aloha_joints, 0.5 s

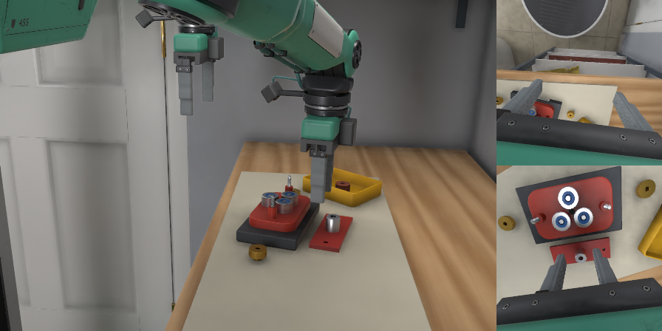R joints 79 12 -105 87 -100 73 -96, 552 26 82, 0 0 -100, 11 99 0, 42. L joints 112 29 -136 144 73 -55 112, 313 151 181, 0 0 -100, 0 100 0, 110. Torso joints 727. Camera 621 -777 382, -21 93 -31, 97 23 1
[1.963, 0.510, -2.365, 2.517, 1.279, -0.953, 1.962, 1.00, 1.380, 0.210, -1.832, 1.522, -1.753, 1.266, -1.670, 0.38, 0.727]

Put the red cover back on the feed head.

[1.963, 0.510, -2.365, 2.518, 1.278, -0.954, 1.963, 1.00, 1.361, 0.197, -1.835, 1.446, -1.756, 1.245, -1.717, 0.38, 0.727]
